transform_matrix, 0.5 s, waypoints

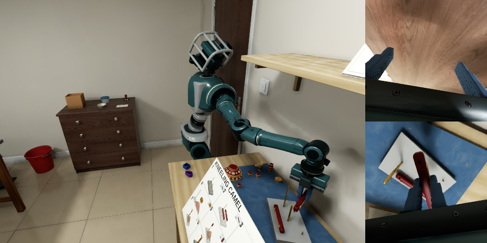R 156 -804 148, 2 0 -100, 51 -86 1, 15. L 214 455 408, 82 16 -55, 17 -98 -3, 110. Base. Camera -394 -1270 733, 17 89 -41, 98 -20 -3
right matrix: 0.860 0.509 0.019 0.156 0.509 -0.861 0.001 -0.804 0.017 0.008 -1.000 0.148; gripper: 0.015
left matrix: 0.545 0.172 0.821 0.214 0.074 -0.985 0.157 0.455 0.835 -0.025 -0.550 0.408; gripper: 0.110
base: 0.000 0.000 0.000

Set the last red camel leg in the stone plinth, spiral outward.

right matrix: 0.435 0.900 0.016 0.150 0.900 -0.435 -0.002 -0.809 0.005 0.016 -1.000 0.082; gripper: 0.000
left matrix: 0.545 0.172 0.820 0.214 0.074 -0.985 0.157 0.455 0.835 -0.025 -0.550 0.408
